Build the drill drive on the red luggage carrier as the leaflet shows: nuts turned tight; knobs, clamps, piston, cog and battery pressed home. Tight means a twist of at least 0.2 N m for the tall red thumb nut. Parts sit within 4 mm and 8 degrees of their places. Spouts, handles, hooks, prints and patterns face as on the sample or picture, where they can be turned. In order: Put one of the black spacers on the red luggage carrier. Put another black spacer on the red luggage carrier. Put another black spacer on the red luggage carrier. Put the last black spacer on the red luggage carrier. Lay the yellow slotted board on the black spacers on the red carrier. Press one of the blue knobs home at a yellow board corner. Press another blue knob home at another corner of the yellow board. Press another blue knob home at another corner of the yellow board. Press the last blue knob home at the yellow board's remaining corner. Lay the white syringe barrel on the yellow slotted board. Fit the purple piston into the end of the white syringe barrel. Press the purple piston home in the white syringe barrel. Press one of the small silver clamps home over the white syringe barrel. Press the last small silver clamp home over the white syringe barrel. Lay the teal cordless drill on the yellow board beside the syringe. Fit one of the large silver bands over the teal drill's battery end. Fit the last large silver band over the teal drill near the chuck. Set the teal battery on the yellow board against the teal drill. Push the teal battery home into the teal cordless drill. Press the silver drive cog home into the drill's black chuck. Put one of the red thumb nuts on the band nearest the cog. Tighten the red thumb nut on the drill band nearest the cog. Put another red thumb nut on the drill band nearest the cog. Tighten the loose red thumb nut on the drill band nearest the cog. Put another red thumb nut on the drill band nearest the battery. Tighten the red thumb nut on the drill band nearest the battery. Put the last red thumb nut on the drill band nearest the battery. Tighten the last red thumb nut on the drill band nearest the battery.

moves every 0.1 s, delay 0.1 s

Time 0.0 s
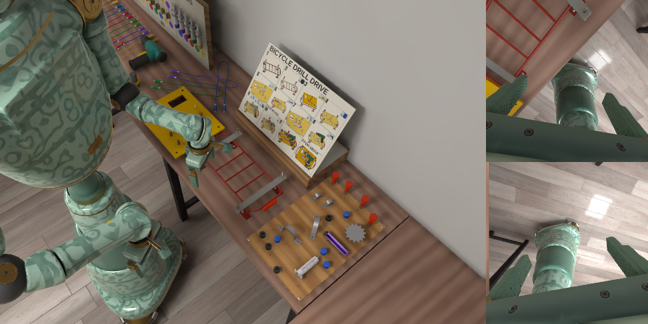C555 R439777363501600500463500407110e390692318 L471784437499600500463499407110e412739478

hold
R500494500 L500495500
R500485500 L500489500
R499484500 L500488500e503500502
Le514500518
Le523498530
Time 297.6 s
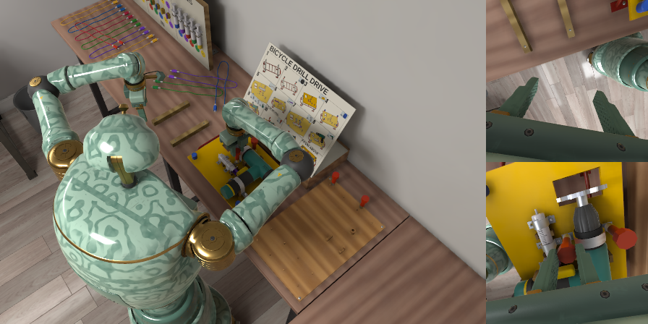C555 R498801470500600501585499553026e540736411 L416782501501600500512500401081e345741487

R499499499500553501500
R499499499500552501500
R499499500499553501500
R499499500500553501500
R499499500500553501500
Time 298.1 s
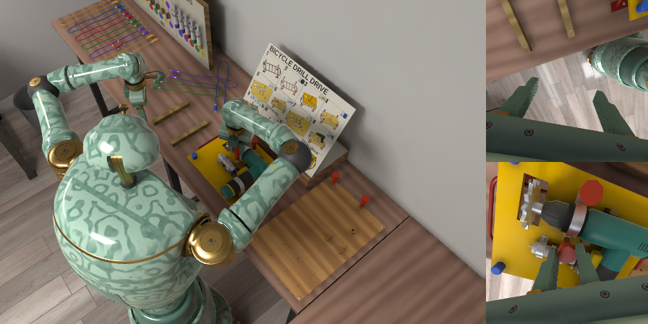C555 R498801470501600500595499468026e538728412 L416782501501600500512500401081e345741487

R500499500500553501500
R500499499500552500500
R500499499500552500500
R500499499500553500500
R500499500500550500500
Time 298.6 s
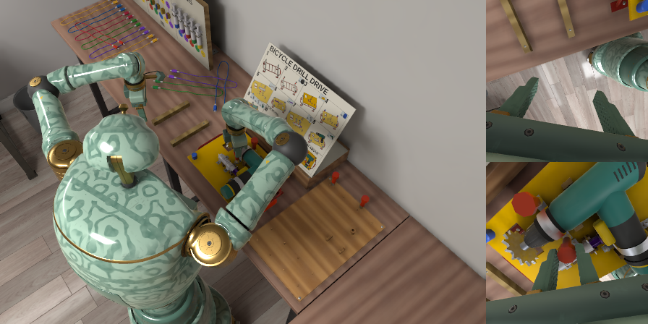C555 R498802470500600500516500401026e534719413 L416782501501600500512500401081e345741487

R500499500500531500500
hold
hold
R500499499
R500499499500500500510
R500499499500500500509
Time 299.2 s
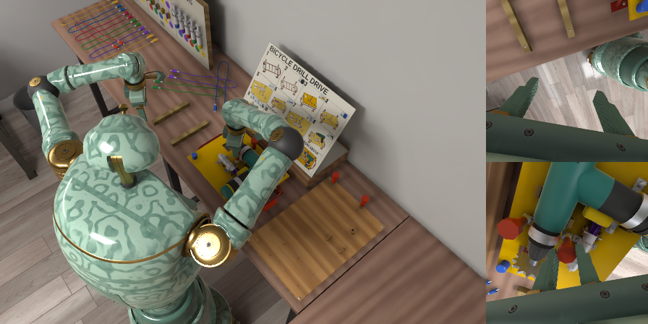C555 R498802470500600500479500402026e531715413 L416782501501600500512500401081e345741487

hold
hold
R500500500500496500500
R500500500500478500500
R500500499500459500500
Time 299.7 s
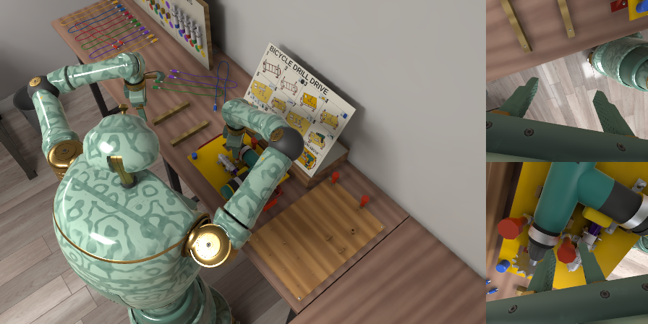C555 R498801470500600500481500402035e531715413 L416782501501600500512500401081e345741487

R500500499500449500500
R500500500501447500500
R500499500501448500500
R500499499500448500500
R499500499500447500500
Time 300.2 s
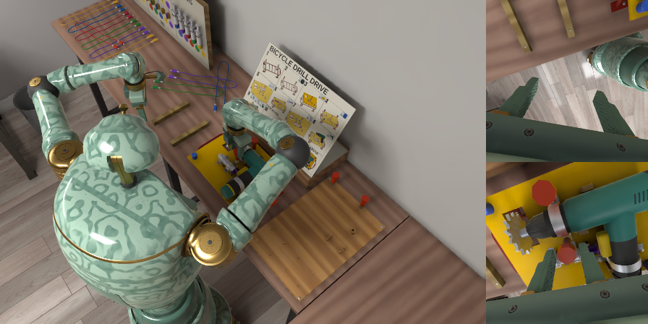C555 R498801470500600501556501417035e536724412 L416782501501600500512500401081e345741487

R500500500500447500500
R500500500500448499500
R500500499500448499500
R499500499500447500500
R500500500500448500500
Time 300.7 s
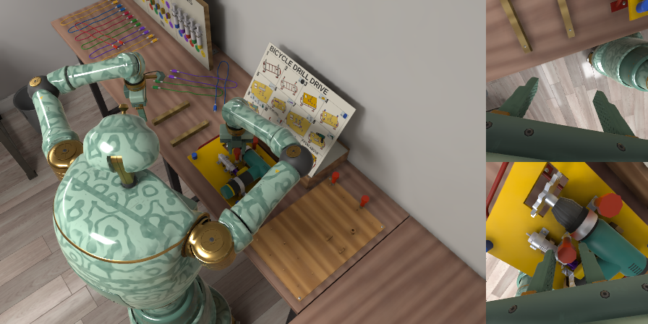C555 R498801470500600500600500500035e539733412 L416782501501600500512500401081e345741487

R500500500500448500500
R500500499500447500500
R500500499501448500500
R500500500501448500500
R499499500500448500500
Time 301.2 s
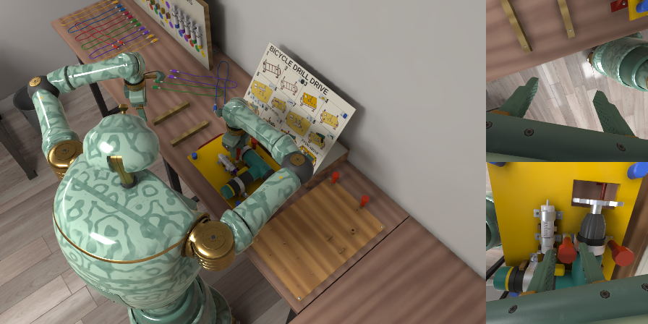C555 R498802470500600500547500588035e541741411 L416782501501600500512500401081e345741487

R499499500500448500500
R500500499500448500500
R500500499500447500500
R500500499501447500500
R500500500501447500500
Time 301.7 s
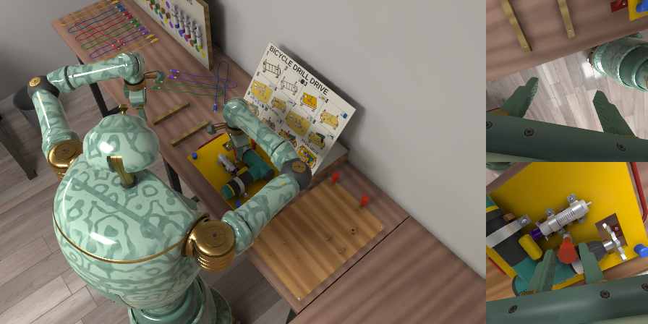C555 R498801470500600500453500588035e540749411 L416782501501600500512500401081e345741487

R500500500500447499500
R499499500500448499500
R499499499500448500500
R500500499500448500500
R500500499500448500500
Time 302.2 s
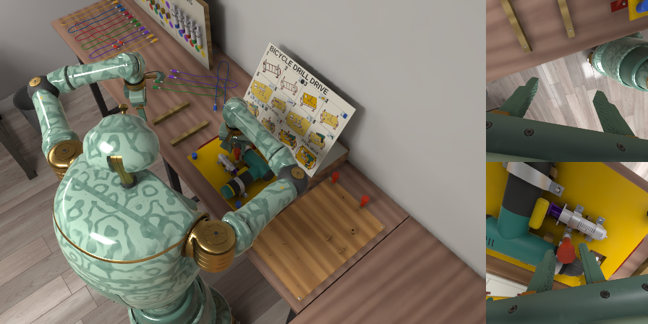C555 R498801470500600500400500510035e539756411 L416782501501600500512500401081e345741487

R500500500500451500500
R500500500500469500500
hold
hold
R499499499500500500482
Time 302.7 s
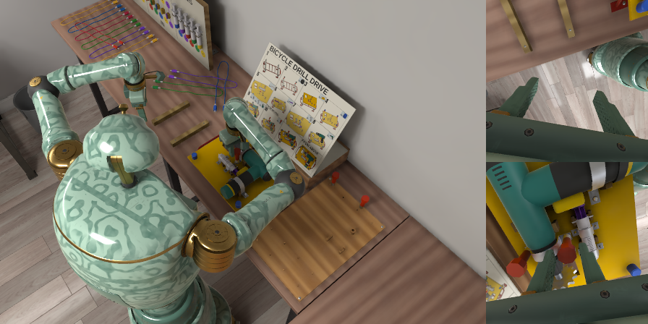C555 R498802470500600500416500446035e537762410 L416782501501600500512500401081e345741487

hold
hold
hold
R499499499500504500500e500503499
R499499499500522500500
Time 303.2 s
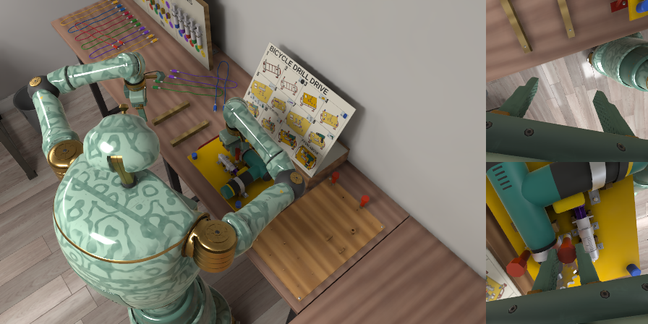C555 R498802470500600500416500446026e537761410 L416782501501600500512500401081e345741487

R499499499500541500500
R499499499500551500500
R500499499500552500500
R500499499500553500500
R500499499500553500500
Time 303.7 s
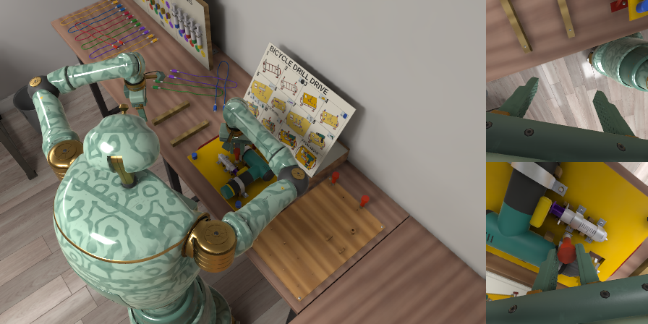C555 R498802470500600500403500522026e539756410 L416782501501600500512500401081e345741487

R499499499500554500500e502487501
R499499499500552500500
R500499499500552500500
R500499499500552500500
R500499499500553500500
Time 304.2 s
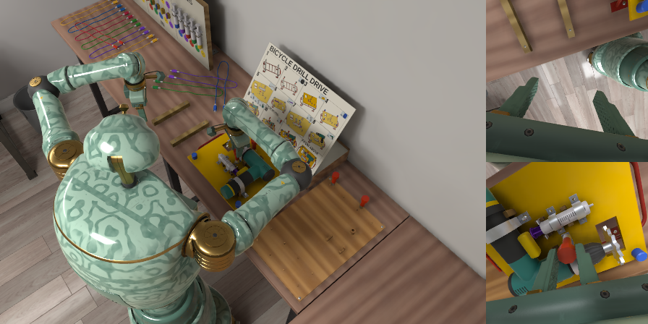C555 R498802470500600501465500594026e540748411 L416782501501600500512500401081e345741487

R500499499500553500500
R500499499500553500500
R500499499500552500500
R500499499500552500500
R500499499500553500500
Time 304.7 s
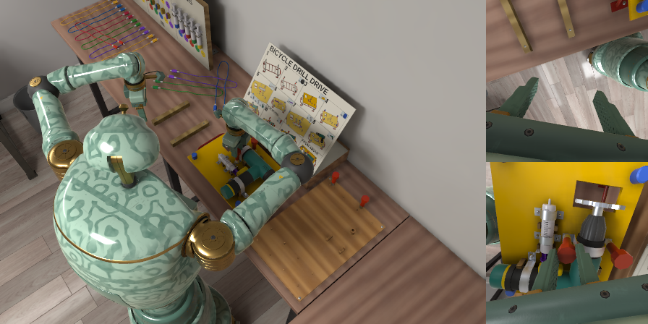C555 R498802470500600501558499581026e540740411 L416782501501600500512500401081e345741487

R500499499500553500500
R500499499500552500500
R500499499500553501500
R499499499500552501500
R499499499500553501500
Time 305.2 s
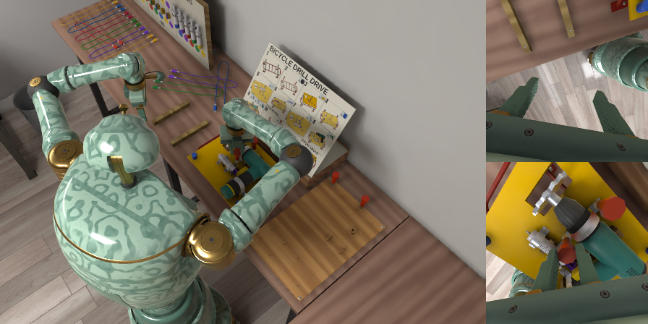C555 R498802470500600501600500496026e539732412 L416782501501600500512500401081e345741487

R499499499500553501500
R499499499500553501500
R499499499500552501500
R499499499500552501500
R499499499500553501500
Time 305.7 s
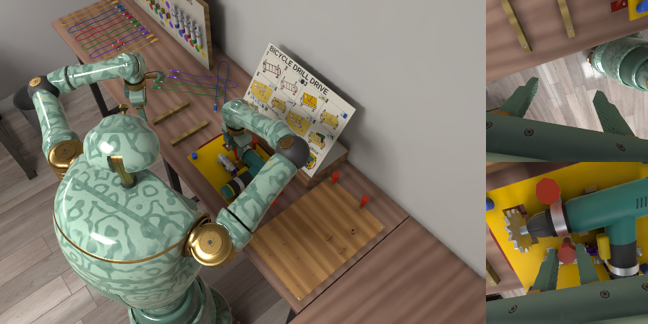C555 R498802470501600501561500421026e536723412 L416782501501600500512500401081e345741487

R499499499500553501500
R499499499500549500500
R499499499500530500500
R499499499500511500500
hold
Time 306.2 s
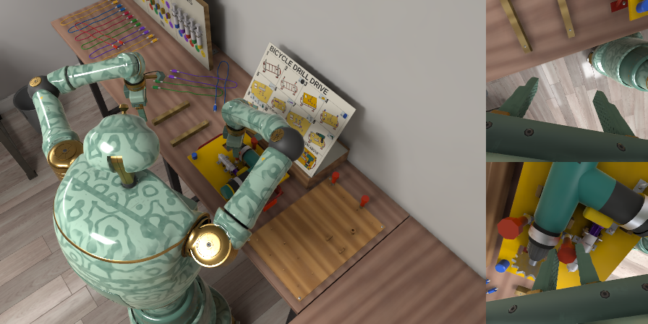C555 R498802470500600500479501402026e531715413 L416782501501600500512500401081e345741487

R499499499500500500500
hold
R499499499500500500510
R499499499500499500508
R500499500
R501500500500500500500
R500500500500497500500
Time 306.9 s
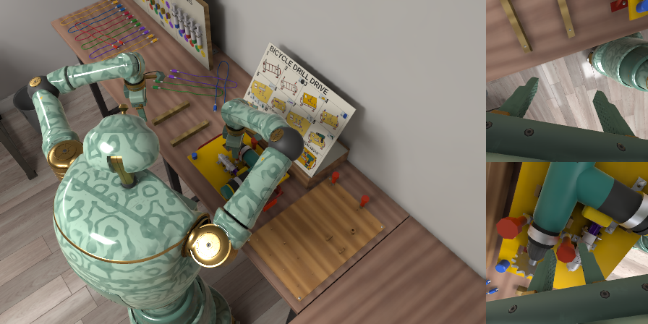C555 R497802470500600500479501402034e531715413 L416782500501600500512500401081e345741487

R500499499500478500500
R500499499500458500500
R500500499500450500500
R500500500500448500500
R500500500500447500500
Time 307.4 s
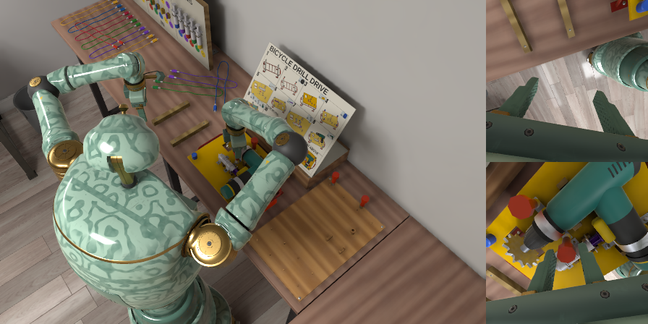C555 R498802470500600500520500402034e534720413 L416782501501600500512500401081e345741487

R500500500500447500500
R500500499500448500500
R500500499501447500500
R500500500501447500500
R500499500500447500500
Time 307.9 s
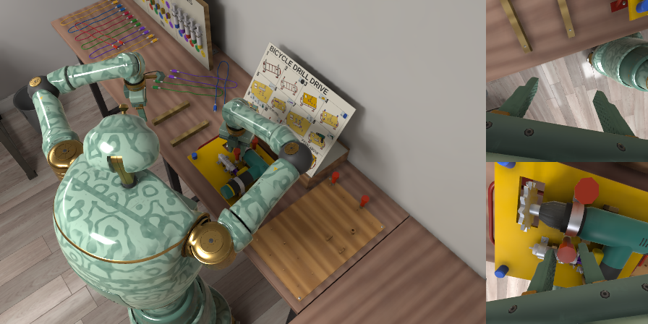C555 R498802470500600501596500471034e539730412 L416782501501600500512500401081e345741487

R500499499500448500500
R500500499500448499500
R499500500500447499500
R499500500500447500500
R500500500500448500500
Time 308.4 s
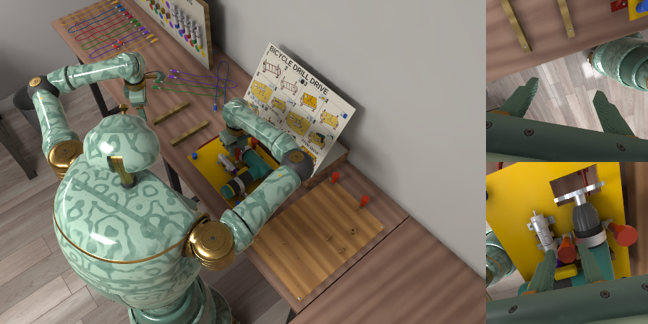C555 R498802470500600500583500556034e540738411 L416782501501600500512500401081e345741487

R500500499501448500500
R500499499501448500500
R500499499500447500500
R500500500500448500500
R499500500500447500500
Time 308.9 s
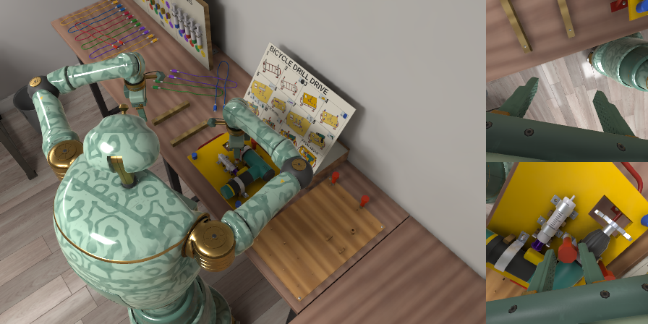C555 R498801470500600500490500600034e541746411 L416782500501600500512500401081e345741487

R500500500500447500500
R500500499501448500500
R500500499501448500500
R500499500500447499500
R499499500500447499500
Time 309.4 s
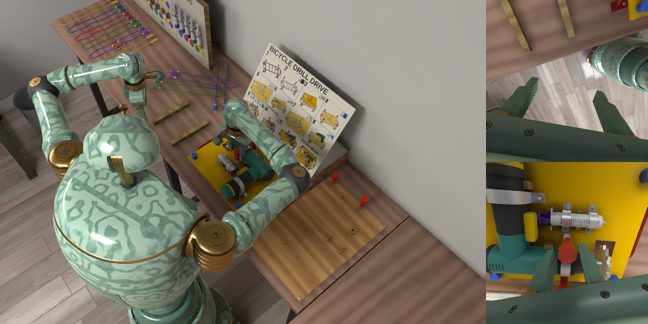C555 R498802470500600500412499547034e540754410 L416782501501600500512500401081e345741487

R499500499500447500500
R500500499500448500500
R500500500500451500500
R500500500500469500500
R500500499500489500500
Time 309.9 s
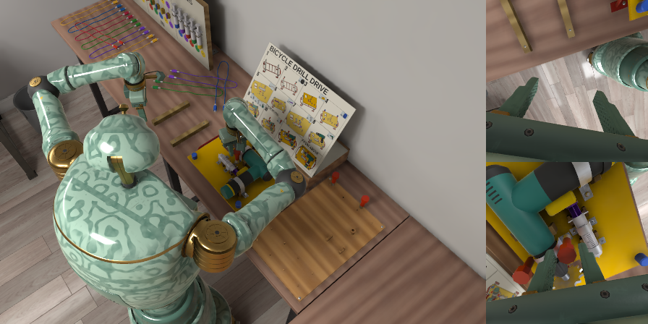C555 R498802470500600500411500455034e537761411 L416782500501600500512500401081e345741487

hold
R500499500500500500483
hold
hold
hold
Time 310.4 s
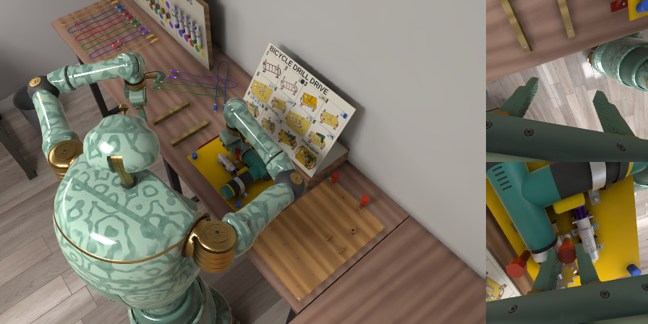C555 R498802470500600500416500446026e537762410 L416782500501600500512500401081e345741487

R499499500501504500500
R499499500500522500500e501498499
R499499500500541500500
R499499500500551500500
R499499500500553500500
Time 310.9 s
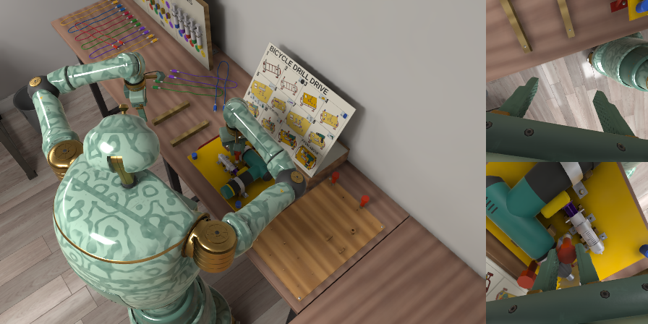C555 R498802470500600500401500484026e538760410 L416782500501600500512500401081e345741487

R500499500500553500500
R500499500500553500500
R500499500500552500500
R500499500500553500500
R500499500500552500500
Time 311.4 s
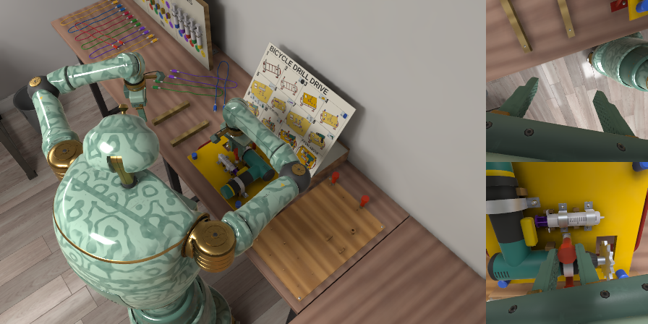C555 R498802470500600500425500566026e540751411 L416782500501600500512500401081e345741487

R500499500500553500500
R500499499500553500500
R500499499500553500500e501488500
R500499499500552500500
R500499499500552500500
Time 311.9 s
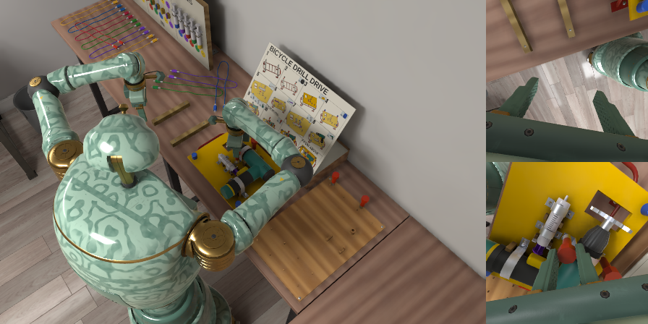C555 R498802470500600501523499597026e541744411 L416782501501600500512500401081e345741487

R500499499500552500500
R500499499500552500500
R500499499500553500500
R500499499500553500500
R500499499499553500500
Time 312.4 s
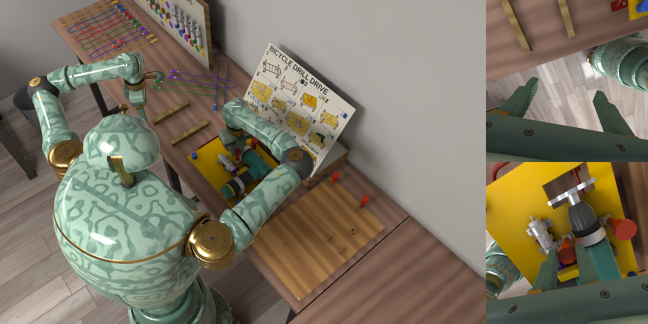C555 R498802470500600501593499535026e540736411 L416782501501600500512500401081e345741487

R500499499500553501500
R500499499500553501500
R499499499500553501500
R499499499500552501500
R499499499500552501500
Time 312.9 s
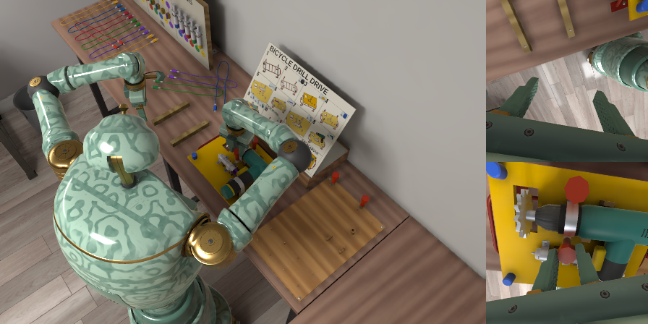C555 R498802470500600501581500441026e537727412 L416782501501600500512500401081e345741487

R499499499500553501500
R499499499500552501500
R499499499500552500500
R499499499500549500500
R499499499500530500500
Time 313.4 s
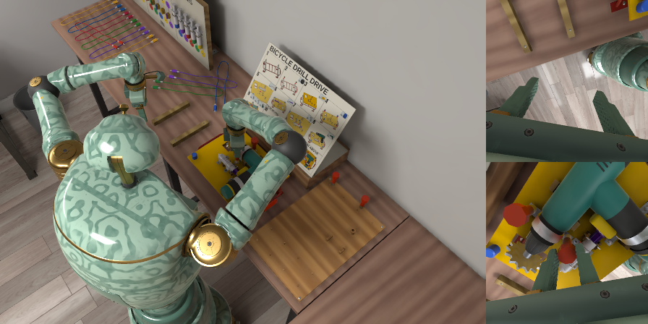C555 R498802470500600500506500400026e533718413 L416782501501600500512500401081e345741487

R499499499500511500500
hold
hold
R499499499500500500510
R499499499500500500509
hold
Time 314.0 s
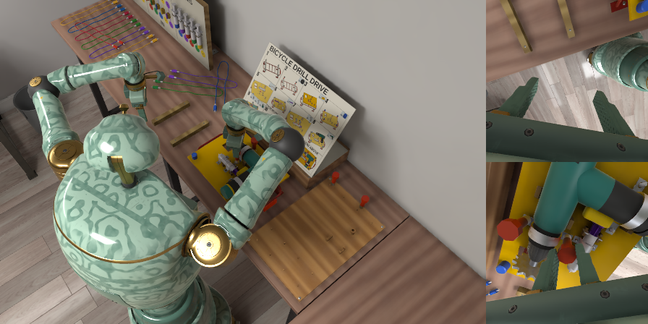C555 R498802470500600500478501402026e531715413 L416782501501600500512500401081e345741487

R500499500
R500499500500496500500
R500500500500478500500
R500500500500458500500
R500500499500449500500
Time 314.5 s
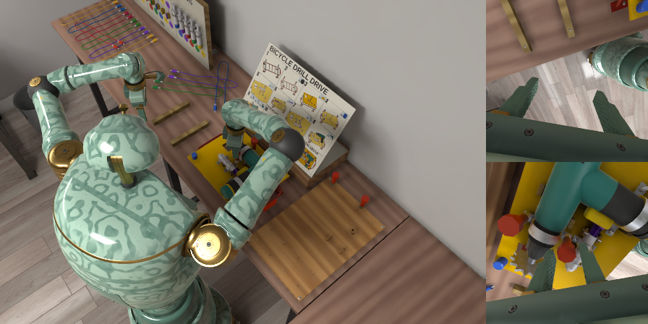C555 R497802470500600500492500400035e532717413 L416782501501600500512500401081e345741487

R501500499500447500500
R500500499500447500500
R500499500500448500500
R500499500500448500500
R500500500500448500500
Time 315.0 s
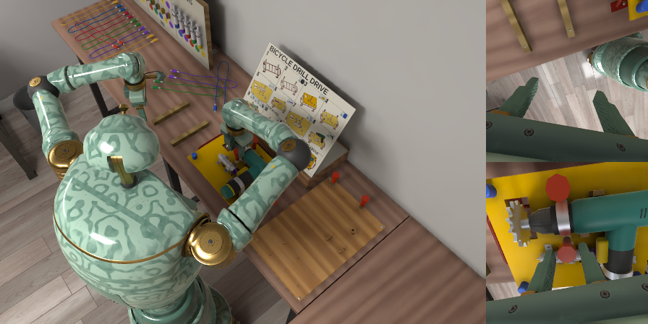C555 R498802470500600500578500437035e537726412 L416782501501600500512500401081e345741487

R500501499500447500500
R500500499500447500500
R500500499501448500500
R500500500501448500500
R499499500500447500500
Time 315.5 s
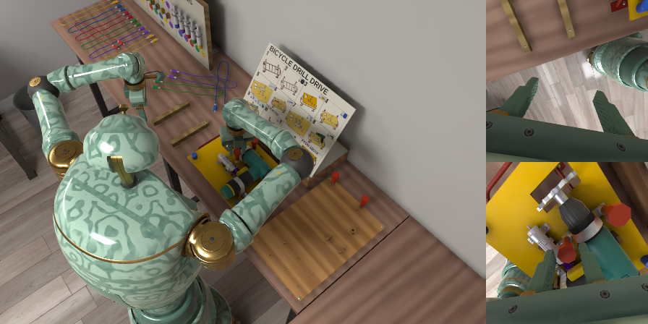C555 R498802470500600500596500529035e540735411 L416782501501600500512500401081e345741487

R499499500500447500500
R499500499500447500500
R500500499501448499500
R500500500501447499500
R500500500500448500500
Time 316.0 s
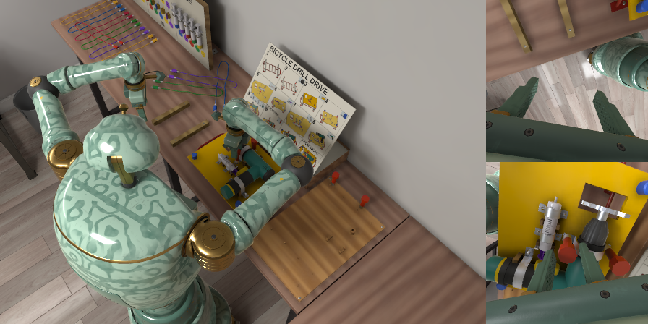C555 R498802470500600500529500596035e541744411 L416782501501600500512500401081e345741487

R500500499500447500500
R500500499500448500500
R500499499500447500500
R500499500500448500500
R500500500501448500500
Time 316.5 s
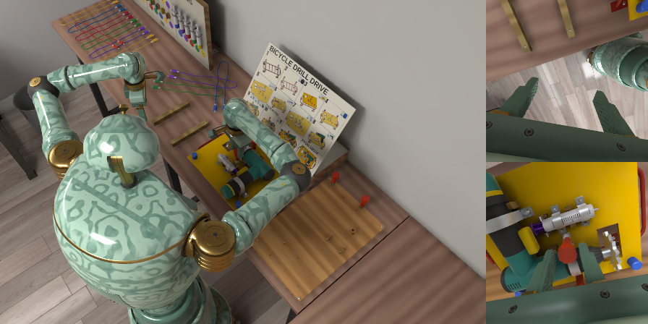C555 R498802470500600500436500577035e540751411 L416782501501600500512500401081e345741487

R499500500501451500500
R499500499500469500500
hold
hold
R500499500500500500482
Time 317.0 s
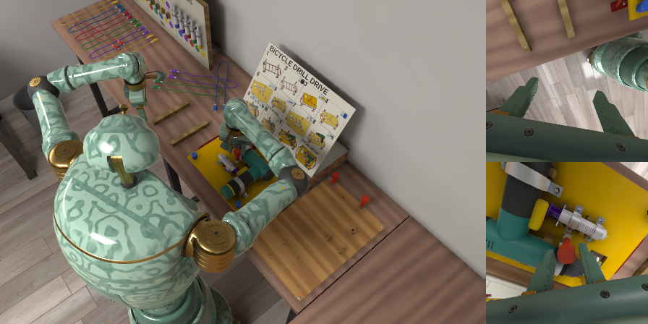C555 R498802470500600500402500521035e539756410 L416782501501600500512500401081e345741487

hold
hold
hold
R500500499500504500500
R500500499500523500500
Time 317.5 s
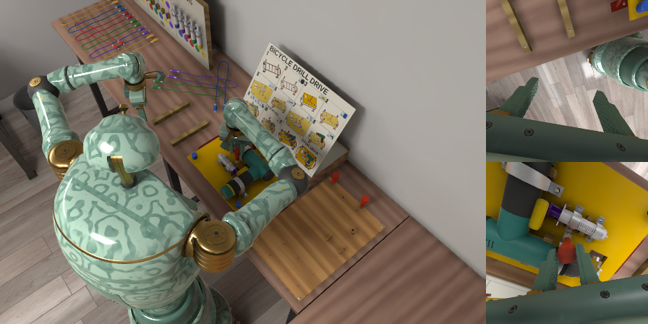C555 R498802470500600500402500521026e539756411 L416782501501600500512500401081e345741487

R500500499500543500500
R500500500500553500500
R500500499500555500500
R500500499500556500500
R500500499500555500500
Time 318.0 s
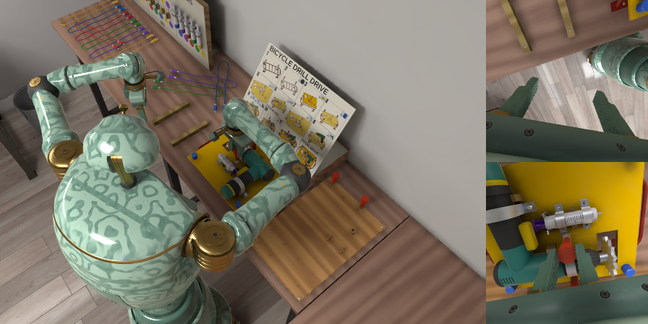C555 R498802470500600500442499581026e540750411 L416782500501600500512500401081e345741487

R500500499500554500500
R500500499500554500500
R500500499499555500500
R500500499499555500500
R500500499499555500500
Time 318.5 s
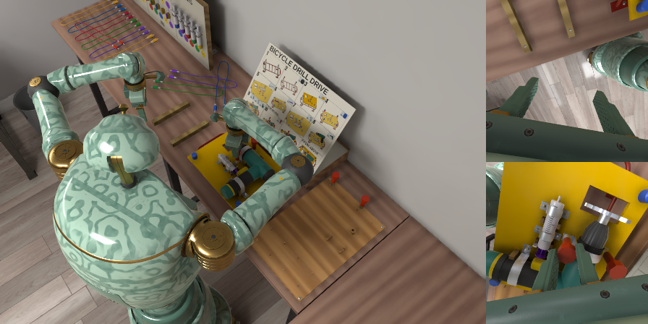C555 R498802470500600501539499592026e541741411 L416782501501600500512500401081e345741487

R500500499499555500500
R500500499499554500500
R500500499499555501500
R500499499499555501500
R500499499499555501500
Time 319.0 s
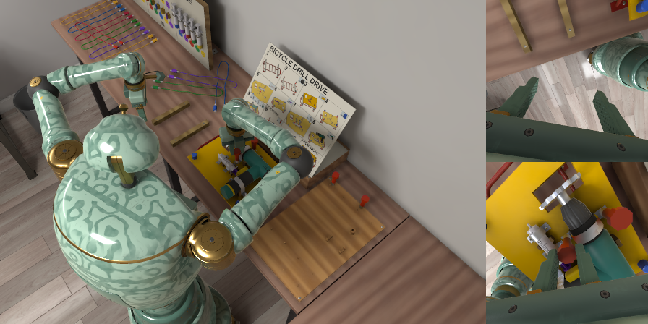C555 R498802470500600501599500515026e539732412 L416782501501600500512500401081e345741487

R499499499500555501500
R499499499500555500500
R499499499500555500500
R499499499500554501500
R499499499500548501500
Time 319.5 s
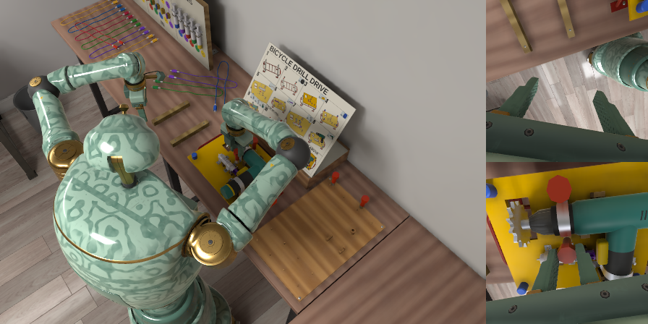C555 R498802470500600500564500424026e536723412 L416782501501600500512500401081e345741487

R499499499500538500500
R499499499500529500500
R499499499500520500500
R499499499500511500500
hold
